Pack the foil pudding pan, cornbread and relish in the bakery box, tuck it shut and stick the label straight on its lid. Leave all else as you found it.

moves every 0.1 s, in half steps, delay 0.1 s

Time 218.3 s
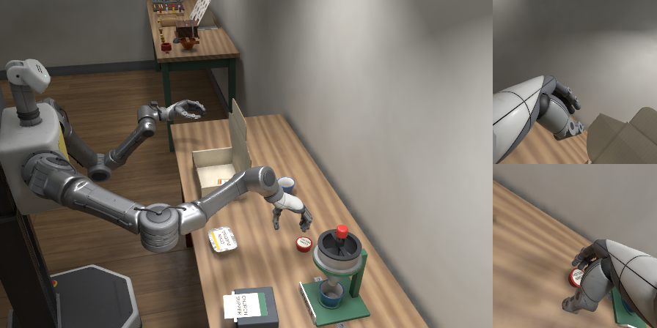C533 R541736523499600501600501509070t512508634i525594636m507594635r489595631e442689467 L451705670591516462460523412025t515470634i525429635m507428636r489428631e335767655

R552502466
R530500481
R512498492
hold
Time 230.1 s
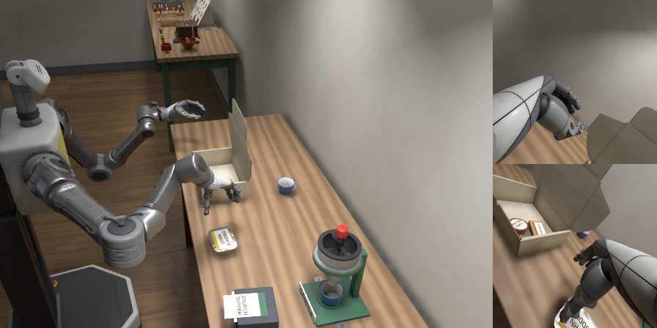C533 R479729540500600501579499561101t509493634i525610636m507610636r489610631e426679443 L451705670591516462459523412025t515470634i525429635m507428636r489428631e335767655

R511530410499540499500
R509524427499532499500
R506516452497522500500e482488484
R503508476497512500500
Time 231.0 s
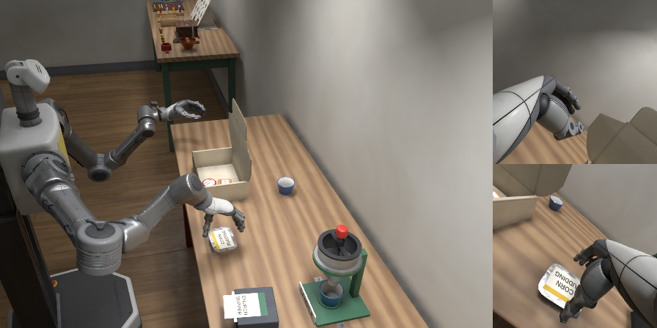C533 R482737520500600500594500534101t509493634i525610636m507610636r489610631e415675433 L451705670591516462460523412025t515470634i525429635m507428636r489428631e335767655

R497506500
R497518500500502500500t500503500i500499500m500497500r500497500
R497532500t501506500i500496500m500494500r500493500
R497538500500502500500t501509500i500493500m500491500r500490500
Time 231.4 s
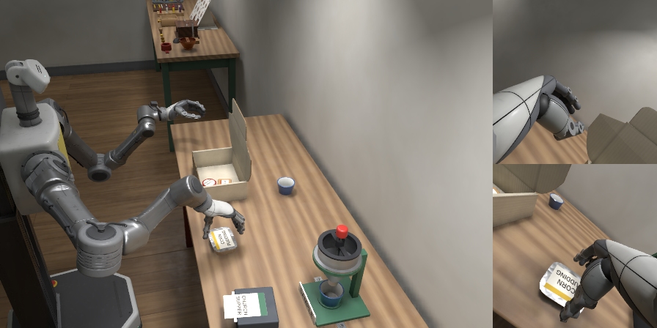C533 R481740520500600500594500533097t509495634i525607636m507608636r489608631e415676433 L451705670591516462460523412025t515470634i525429635m507428636r489428631e335767655

R499540501t502510500i500495499m500490500r500489500
R499532501t502510500i500497498m500489500r500489500
R496522502t501504500i500496499m500495500r500495500
R496512502t500499500i500493500m500501500r500501500
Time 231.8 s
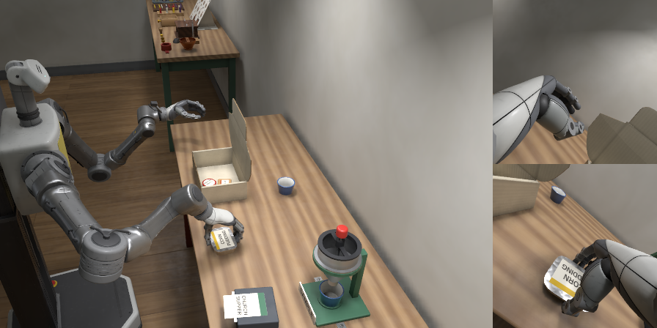C533 R482747520500600500594500533079t511504634i525600636m507597636r489597631e416681434 L451705670591516462460523412025t515470634i525429635m507428636r489428631e335767655

Rt500501500i500501500m500500499r500499500
R497500500t500506500i500501500m500499499
Rt501511500i500499500m500496499
Rt500513500i500495500r500498500
Rt500511500m500496500
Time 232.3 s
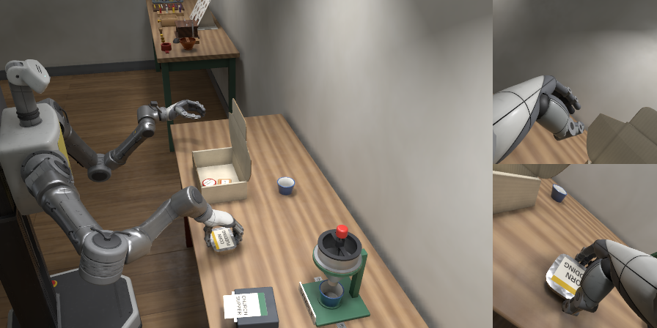C533 R481749520500600500594500533074t511507634i525598636m507596635r489597631e416683434 L451705670591516462460523412025t515470634i525429635m507428636r489428631e335767655

Rt500512500i499494500m500494500r500497500
Rt500511500m500493500
Rt500511500r500497500
Rt500511500i500495500
Rt500512500m500495500r500497500
Rt500512500
Rt500512500
Rt500512500
Rt499512500
R497496503t499512500
Rt499511500
Rt499512500
Rt499512500
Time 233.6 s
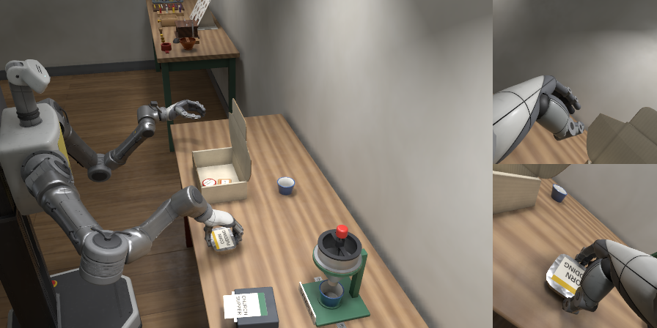C533 R481749521499600500594500533072t512508634i525596635m507595635r488595631e416683434 L451705670591516462460523412025t515470634i525429635m507428636r489428631e335767655

Rt499512500
R499494501t499512499
R499486501t499512499
R497472503t499512499
R498452509t499511500
R495438520t499511500
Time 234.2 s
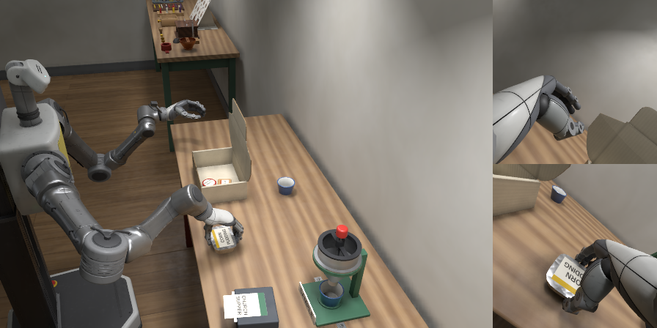C533 R481746521500600500594500533071t512508634i525596635m507595635r488595631e416681434 L451705670591516462460523412025t515470634i525429635m507428636r489428631e335767655

R494436546t499511500
R491444570500502500500t499512500
R491454591t498512500
R490460604t498512500e572530575
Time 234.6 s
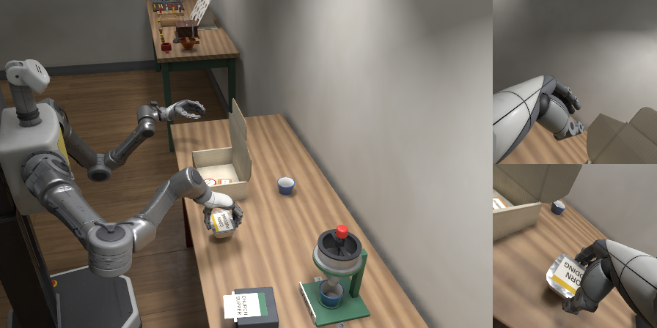C533 R481735529500600500595500532071t512507634i525596635m507595635r488595631e421680438 L451705670591516462460523412025t515470634i525429635m507428636r489428631e335767655

R489464608499502499500t498512500e576524589
R489464608t498512499
R487466607t498512499
R487468607t498512499
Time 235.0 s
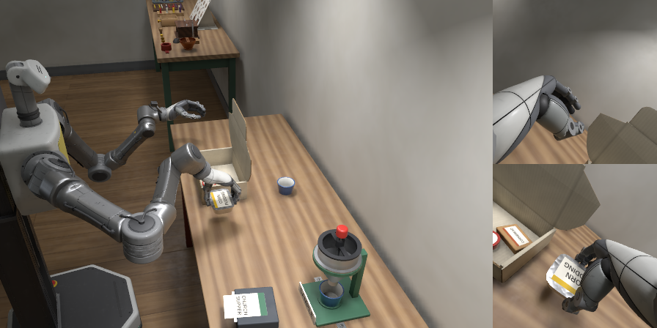C533 R479727552500600500595500531072t512507634i525596635m507595635r488595631e436686456 L451705670591516462460523411025t515470634i525429635m507428636r489428631e335767655

R486476608501502499500t498512500
R486482611t498512500
R486488611500504500500t498512500
R485492610500504500500t498512500e530500619
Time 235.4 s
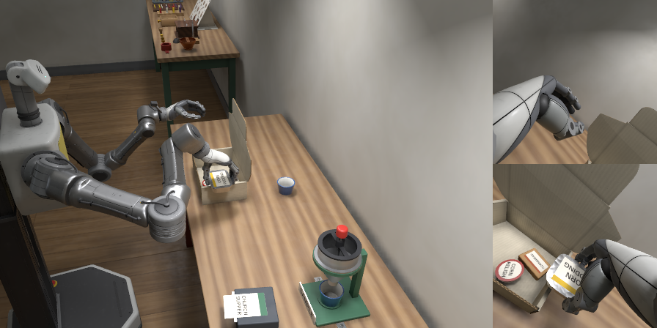C533 R477723575500600500596500530071t512507634i525596635m507595635r488595631e447689479 L451705670591516462460523411025t515470634i525429635m507428636r489428631e335767655

R485494610501504499500t498512499
R485494610t498512499
R485494610501502499500t497512499
R486494608501504499500t497511500
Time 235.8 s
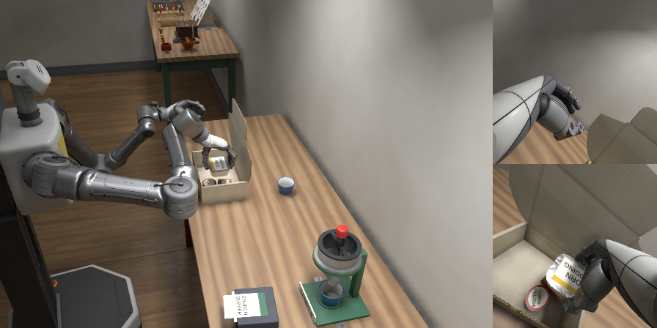C533 R474722599500600500596500527071t512508634i525596635m507595635r488595631e452689504 L451705670591516462460523411025t515470634i525429635m507428636r489428631e335767655

R486494603501504499500t497511500e493492609
R486494590t497512500e489490593
R491494564501502499500t497512499e489494566
R495498539t497512499e492498541
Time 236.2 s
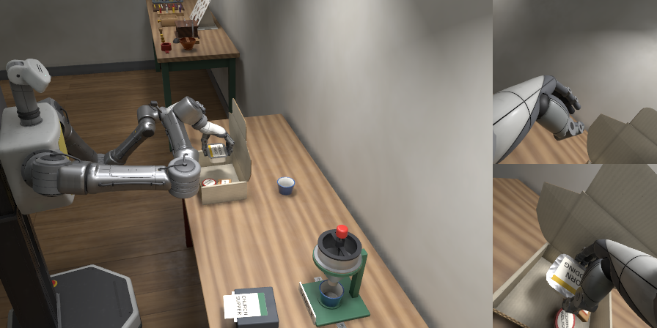C533 R471721621500600499597500525072t512507634i525596635m507595635r488595631e451688527 L451705670591516462460523411025t515470634i525429635m507428636r489428631e335767655

R499496516t497512499
R499496501503500500500t497512500
Rt497512500
Rt497512500
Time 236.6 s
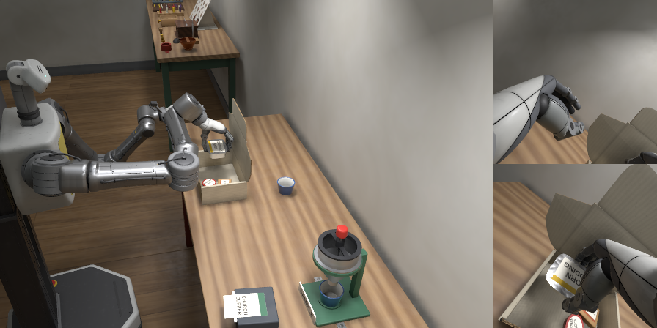C533 R471721627500600500597500524071t512508634i525596635m507595635r488595631e450687532 L451705670591516462460523411025t515470634i525429635m507428636r489428631e335767655

Rt497512499
Rt497512499
R500498497t497512499
R500498494t496512499
Rt496512499r501497500
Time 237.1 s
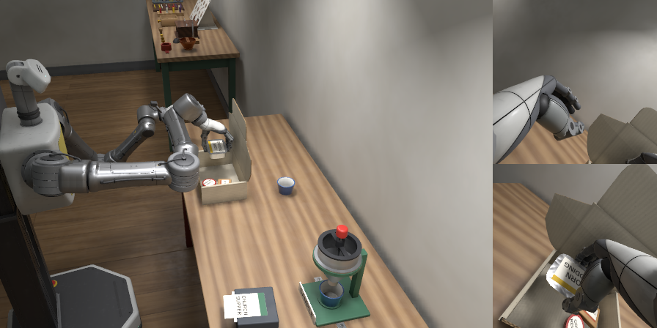C533 R471721626500600500597500524071t512508634i525596635m507595635r488595631e450688532 L451705670591516462460523411025t515470634i525429635m507428636r489428631e335767655

Rt496512500
R499496499t496512500
Rt496512500
R499500499t496512499
R500508497t496512499i500496500
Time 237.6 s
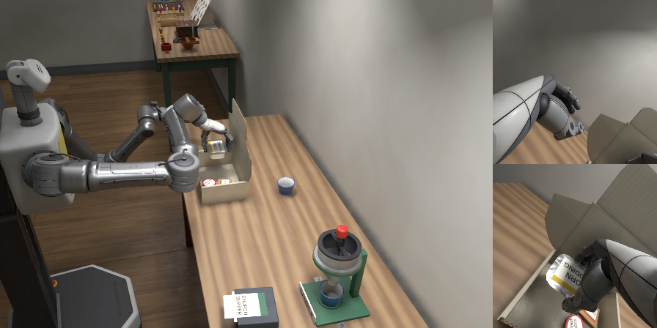C533 R471721626500600500597500524071t512507634i525596635m507595635r489595631e450688532 L451705670591516462460523411025t515470634i525429635m507428636r489428631e335767655

R498524496500498500500t496512499
R498542496t496512499
R500556497500498500500t496512499
R500566497500498500500t496512499m500495499
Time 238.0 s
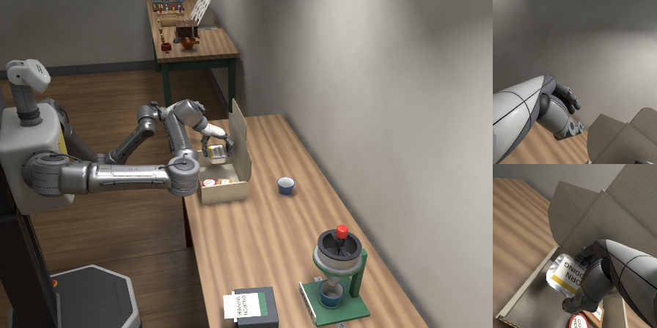C533 R471728626500600500597500525071t512507634i525596635m507595635r489595631e450691531 L451705670591516462460523411025t515470634i525429635m507428636r489428631e335767655

R499568499t496512500e494536495
R499562499t496512500e494530497
R500548497t496512500
R498538496t496512500r500498500
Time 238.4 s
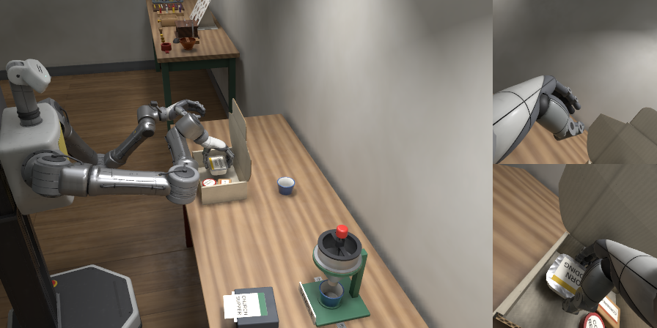C533 R471743626500600500597500526071t511507634i525595635m507595635r489595631e449698530 L451705670591516462460523411025t515470634i525429635m507428636r489428631e335767655

R497522497t498506500i500498500m500498500r500499500
R499512499t500500499i500499500m500499500r500499500
R499504499t500499500i500501500m500501500r500501500
Ri500501500
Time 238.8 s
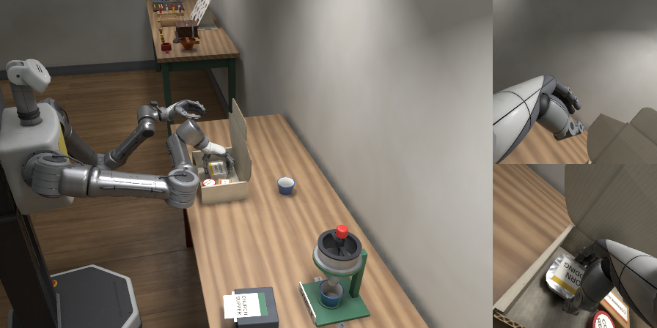C533 R471748626500600500597500526073t511505633i525596635m507595635r489595631e448702529 L451705670591516462460523411025t515470634i525429635m507428636r489428631e335767655

Rt500500501i500502500m500502500r500502500
Ri500502500r500502500
Rt499496500i500505500m500505500r500505500
Rt499492499i500507500m500508500r500508500
Rm500506500
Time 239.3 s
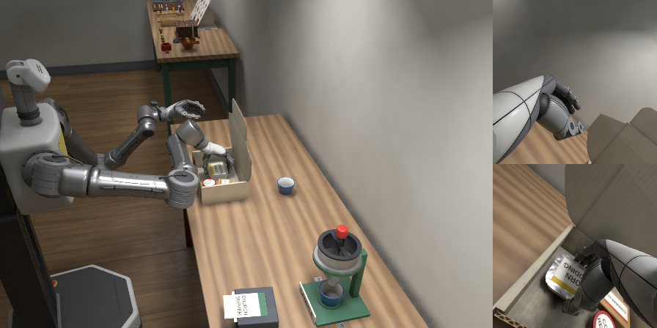C533 R471748626500600500597500526079t511503634i525599635m507598635r489598631e448702529 L451705670591516462460523411025t515470634i525429635m507428636r489428631e335767655

Rt499497500
R500492497
R499482499
R499462499
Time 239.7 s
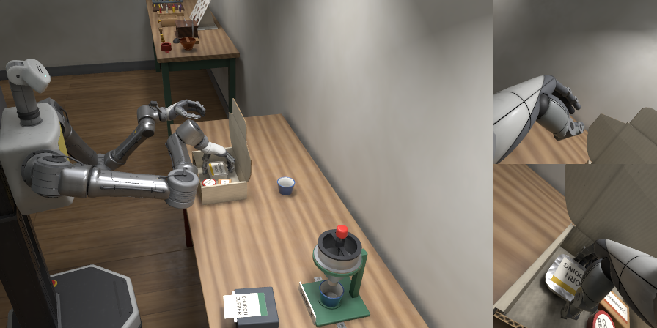C533 R471747626500600500597500526091t510497634i525604635m507604635r489605631e448702529 L451705670591516462460523411025t515470634i525429635m507428636r489428631e335767655

R499440499
R497422497e509456502
R496410496500498497500e509450502
R491404492500498494500t500503500i500496500m500496500r500496500e508446500 L500498494
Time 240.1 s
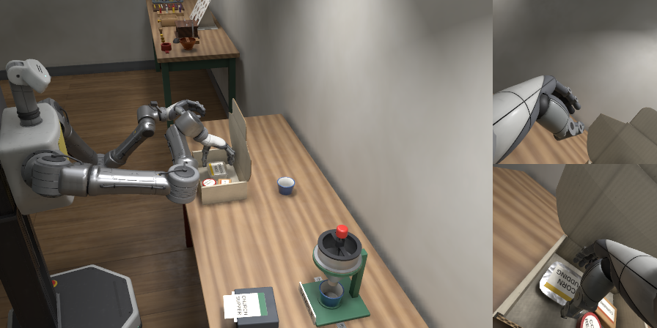C533 R471736626500600500597500526090t510498634i525605635m507604635r489605631e449696530 L451705670591516462460523411025t515470634i525429635m507428636r489428631e335767655

R484404485500496492500t501506500i500495500m500495500r500495500 L504498490
R475400477501494487500t501509500i500495500m500495500r500495500 L510496477
R469398472502492483500t501504500i500495500m500495500r500495500 L520494456
R464396468502492480500t501504500i500495500m500495500r500495500 L532492435e535498467
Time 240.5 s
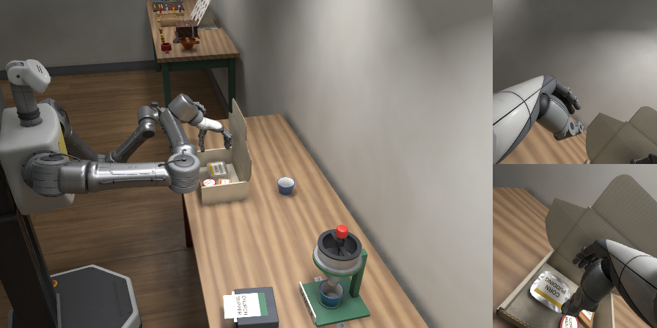C533 R468716623506600501596494528080t511503634i525600635m507599635r489600631e451685528 L452705668591516462459523412025t515470634i525429635m507428636r489428631e337767653

R463396467502490480500t500503500m500498500e504424474 L541492416e536490487
R470400470502492480500t500501500i500499500m500499500r500499500e501408472 L545492408e537482504
R483404474500492482500t500501500i500498500m500499500r500499500e497422473 L546490407e542478513
R506410481499492486500i500499500m500499500e496444478 L545490408500500500500e548476503
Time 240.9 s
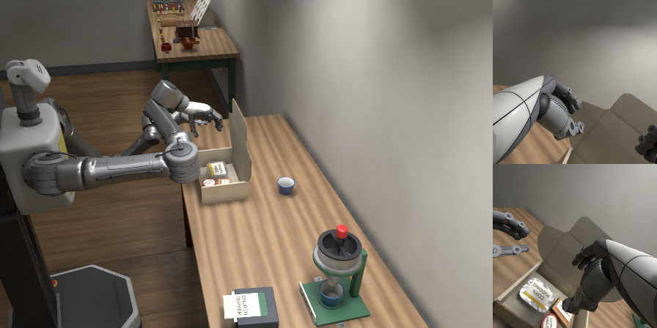C533 R462694617522598504591478534072t511507634i525595635m507595635r489596631e452670523 L461704652591516463460523411025t515470634i525429635m507428636r489428631e344766649

R535416488501494490500e496460478 L545492408e552474501
R561424495501496493500e496468480 L546492407500500500500e555468504
R578432500503496494500e496474486 L547492408e558464504
R585440507503496494500 L543492413e560460505
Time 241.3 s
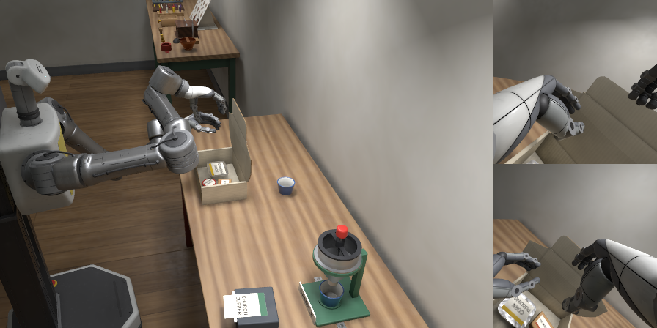C533 R469676615529595505588471538070t512508634i525594635m507595635r489595631e451660518 L471702632592516463461523411025t515470634i525429635m507428636r489428631e355760650

R590446514503496494500 L540492420e559456510
R595456520503496494500e498504523 L529492438500500500500e549460512
R598462526503496494500 L518494459e533470508
R594470528504496496500 L509496478e517482505
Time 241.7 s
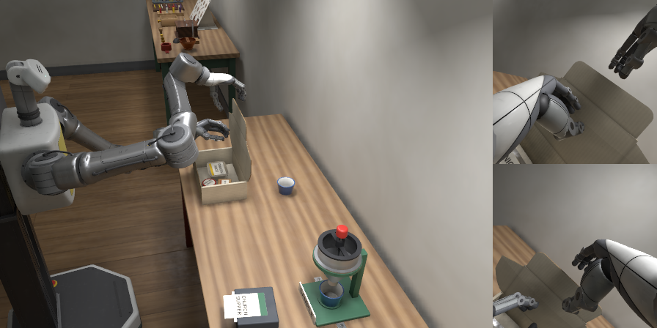C533 R489665617532595507586468541070t512508634i525594635m507595635r489595631e450656519 L480701616592515464461523411025t515470634i525429635m507428636r489428631e367752650

R583474524505496497500
R563490516507494498500
R539512508510492501500 L497498500
R520534505509492502500
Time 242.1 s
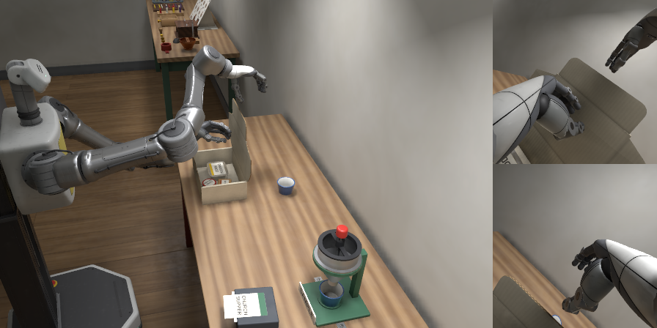C533 R507660622532594510584467543070t512508634i525594635m507595635r489595631e449655526 L481700613592516464461523411025t515470634i525429635m507428636r489428631e369750651

R510548501506494503500
R504544501504496501500
R503532500503498500500
R500516500
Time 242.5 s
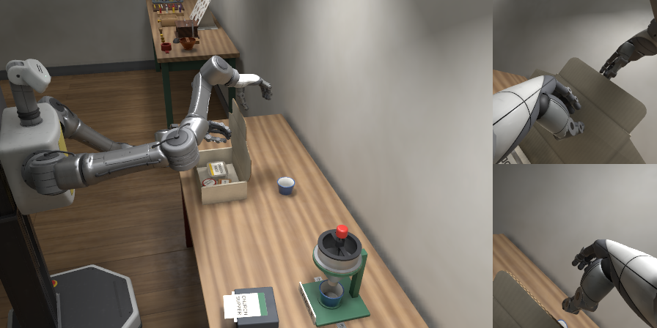C533 R510668623529594516583467545070t512508634i525594635m507595635r489595631e451662523 L481701613592516464461523411025t515470634i525429635m507428636r489428631e369750651

hold
R497500500
hold
hold
hold
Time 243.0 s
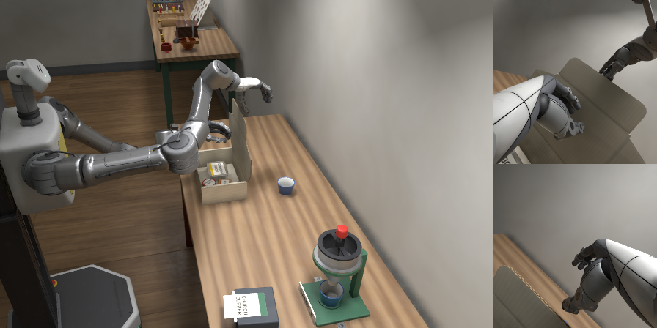C533 R511671623530594517582466545070t512508634i525594635m507595635r489595631e451664523 L481700613592516464461523411025t515470634i525429635m507428636r489428631e369750651

hold
R496496502
hold
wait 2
R489498498
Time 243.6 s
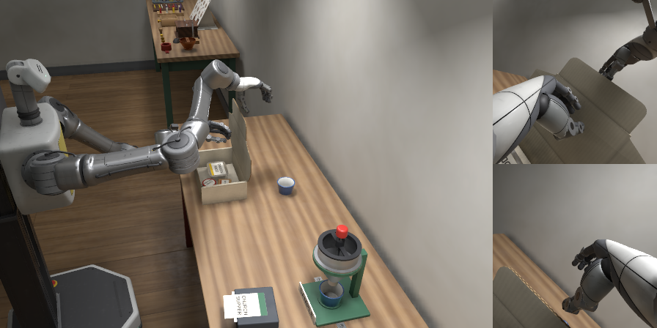C533 R510671624530594517582466545070t512508634i525594635m507595635r489595631e451664523 L481700613592516464461523411025t515470634i525429635m507428636r489428631e369750651

R480500495
R468500490501498499500
R457500488
R451500488t500499500e502500480
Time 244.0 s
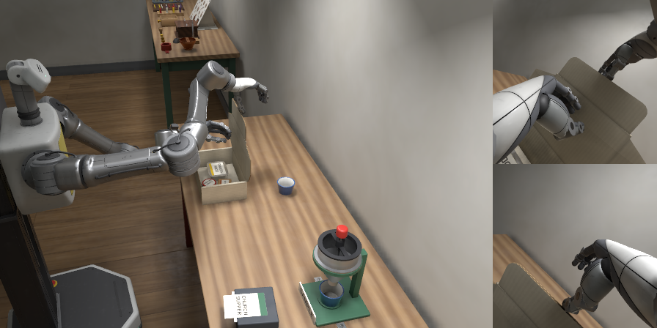C533 R506671622530594518582465546070t512508634i525594635m507595635r489595631e452665521 L481700613592516464461523411025t515470634i525429635m507428636r489428631e369750651

R450500490499498501500 L496498499
R450500490
R450502490500496500500
R451504488500494497500
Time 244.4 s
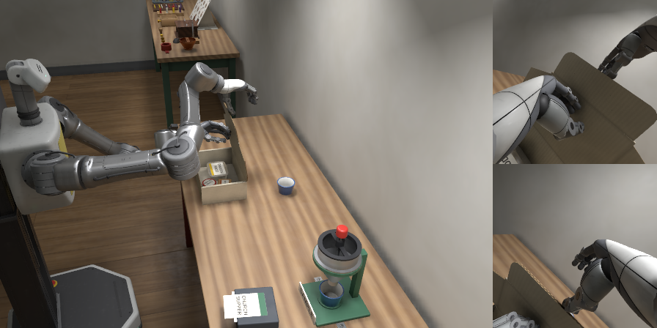C533 R495671620530594518581465547070t512508634i525594635m507595635r489595631e452665516 L481700613592516464461523411025t515470634i525429635m507428636r489428631e369750651

R453508490501490499500
R456514492500486500500
R457518494501484499500t499496499 L500500500i501497500m500498500
R463524496501484499500t499494499 L503502500i501496501
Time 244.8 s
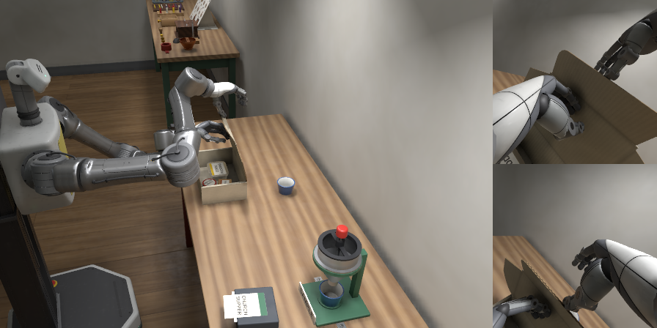C533 R486674618530593521576463553066t512512634i525594635m507595635r489595631e453667511 L481701613592516464461523411023t515470634i524432635m506431635r489428631e369750651

R467532498501484499500t499492499e500522479 L503506500i501495501
R473536500501486499500t498490500 L504516501i501494502m500496501
R480538498501486499500t498490500 L509526502m500496501
R486540501501484499500t498489500 L509534502i500494501
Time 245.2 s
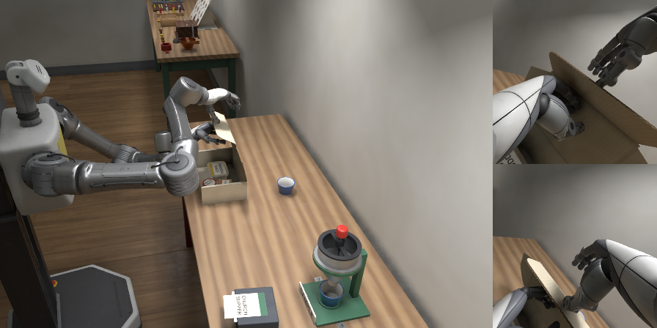C533 R480679618529592525569461561066t512512634i525594635m507595635r489595631e453671506 L481703613592515464461523411024t515470634i525431635m507429635r489428631e368751650

R490540502503484500500t498488499 L510540504i500494501e485508502
R494538500503486500500t498488499 L510540504i500494501e486506504
R497536500503488497500 L509538502e487508502
R500534503503488497500 L507536501i500494501
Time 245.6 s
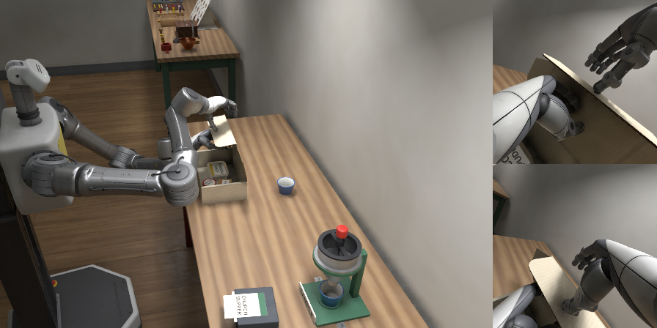C533 R478687618527592530562460567073t511505633i525594635m507595635r489595631e453677501 L483711613592515464461523411026t515470634i525429635m507427635r489428631e365753650

R503528503501490499500 L506528503i500495501m500501500
R504518501501494499500t499497500 L500516503m500502500
Rt500499500 L495508506i500498501
R506488503500504500500 L484504518
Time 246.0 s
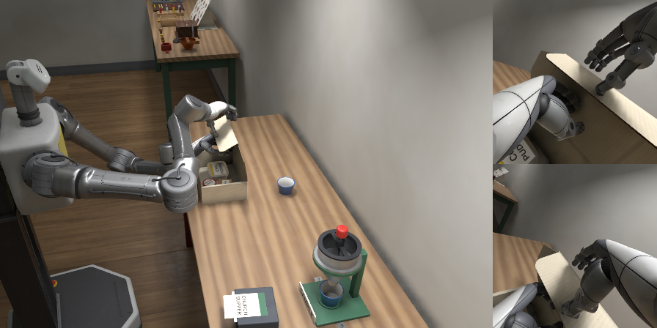C533 R479691619526591532557459571076t511502633i525594635m507595635r489595631e452682499 L483716614592516464461523411028t515470634i525424636m506428636r489428631e363755650

R511468499500508503500t500501500 L472502528i500503500
R520450496503504500500t500502500 L464500540500502500500i500504499e467504540
R528438490507494495500 L462500552501504501500i500504499e461498556
R537436477511484494500t500502500 L464494570502512507500e456480582
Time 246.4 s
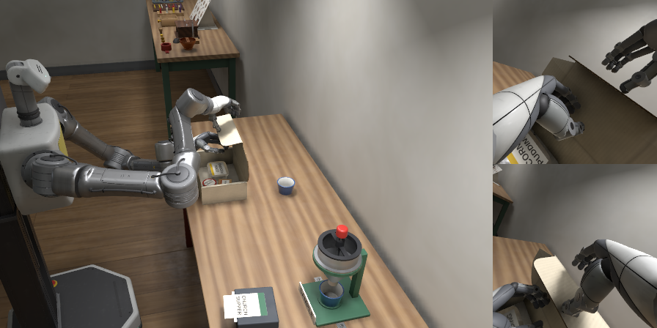C533 R482684618527591532559458569074t511504633i525594635m507595635r489595631e453678500 L478717621592516463460523411026t515470634i525427636m506428636r489428631e358757654

R545436459517478496500t500503501i500498500m500498500r500498500 L468490587501520514500e452456613
R542448435523490507500t501506500i500494500m500495500r500495500 L470486599502528518500e446426637
R536460414525506520500t501509500i500491500m500492500r500491500 L472484606504532520500e440398648
R532470402526516528500t502511500i500490500m500490500r499490500 L472480609504532520500e437374642
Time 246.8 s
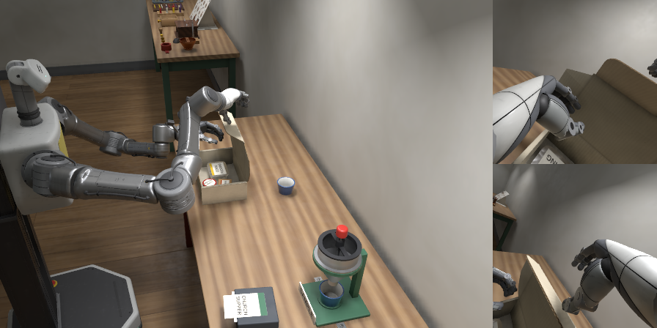C533 R491672608521586546554450568066t512509634i525590635m507591635r489592631e451675489 L471716639582526449444519419026t515470634i525428636m506428636r489428631e347748677

R530478398527520533500t502511500i500489500m500489500r499489500 L473480610504532522500e438352629
R526500399526522534500t502511500i500489500m500489500r500489500 L484482604504532522500e451332609
R522522404524522533500t502510500i500489500m500489500r500489500 L498482595503532521500
R517536418521520530500t501509500i500495500m500495500r500495500 L522480574502526518500
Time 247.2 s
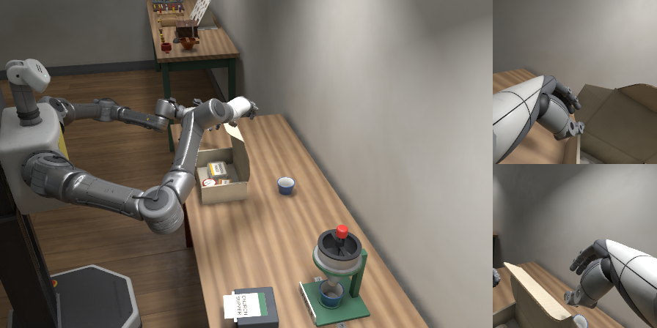C533 R496670588510579560574454549039t514522634i525577635m507578635r489578631e444677471 L467713660563538432424511436026t515470634i525428636m506428636r489428631e334719704

R513542431518518527500t500502500i500497500m500496500r500496500 L545480551504522517500e549348520
R511544437517516523500t500502500m500498500 L556482534504520514500e571348499
R511544437517516523500t500499500m500499500e483512474 L547482526503514511500e566354487
R509544436517516523500t500505499i499496499m500499499e466522454 L535482526506506508500e553408483
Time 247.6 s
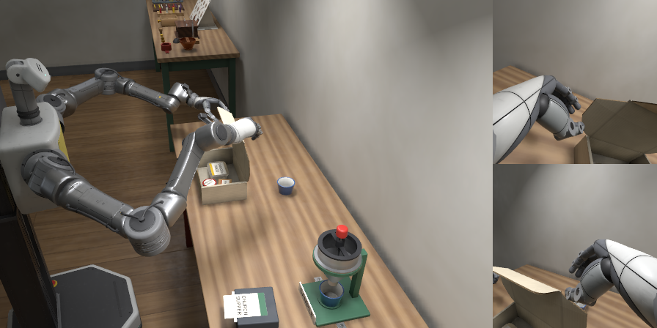C533 R500678573503571570588464532029t515527634i525572635m507572635r489572631e437683457 L475710670546544423413503450026t515470634i525428636m506428636r489428631e340685710

R508550434520516526500t500501500i500499500m500499500 L524490516505504507500e540476485
R512560438523518529500t500501500i500499500 L511494499502506504500e525502490
R517574451523522531500t500498501i500502501m500501501 Le512506495
R521592473523522534500i500501500m500501500
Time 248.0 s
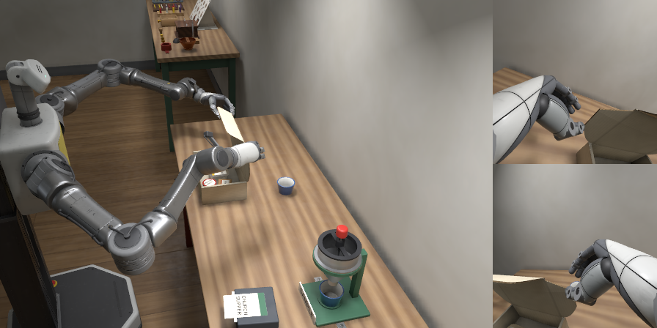C533 R502690561500560580597479516026t515529634i525571635m507571635r489572631e429689447 L479708672541547422411501454026t515470634i525428636m506428636r489428631e347674708

R522592493523520531500t500501500i500501500r500501500
R517572502517516523500m500499500r500500501
R509546502511510515500r500500501
R500518503t500501500r500499500
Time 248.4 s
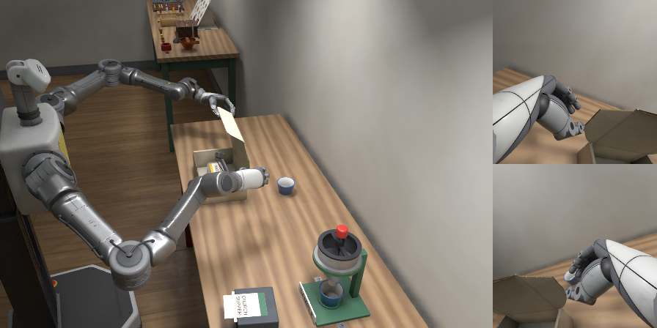C533 R507707559500548588600499501027t515529634i525572635m507572635r489573632e426704447 L480708672541547422411500454026t515470634i525428636m506428636r489428631e348674708

Rr500500499
R497498500
hold
R497498500500502500500 L498498496
R495498503 L501498493
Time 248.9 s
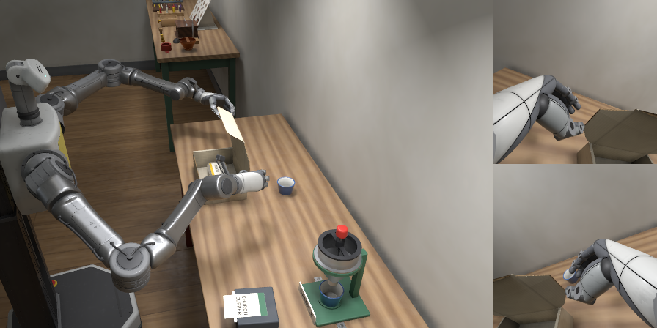C533 R507708559500547588600500500026t515530634i525572635m507571635r489572631e425707448 L479708672541547422411500454026t515470634i525428636m506428636r489428631e348674708

R492498509500502500500 L505498486500502500500
R490498520 L511500472
R486500530500502500500t500502500i500498500m500498500r500498500 L513500461500502500500t500498500i500503500m500503500r500502500
R485500540t501504500i500495500m500495500r500496500 L513500455500502500500t501496500i500505500m500505500r500505500
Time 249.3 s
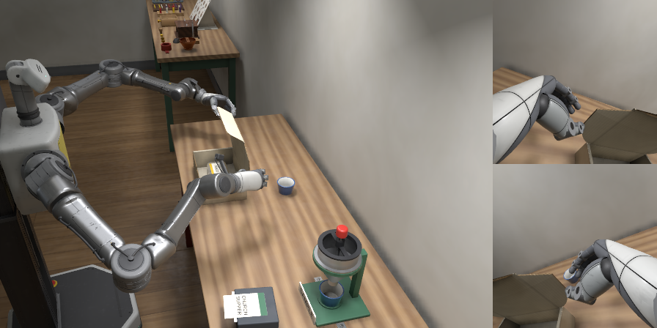C533 R506708561501547588600500499026t515530634i525572635m507571635r489573631e426709449 L481708670540547422411500454026t515470634i525428636m506428636r489428631e350674707

R487498542500502500500m500495500r500496500 L510500456t501496500i500505500m500506500r500505500
R489498536t501504500i500495500m500495500r500496500 L505498461t501496500i500506500m500506500r500505500
R490498526t500503500i500495500m500495500r500496500 L501498472499500499500t501496500i500506500m500506500r500505500e514512494
R492496515t500503500i500495500m500495500r500496500 L499498483i500506500m500506500r500505500e510500495
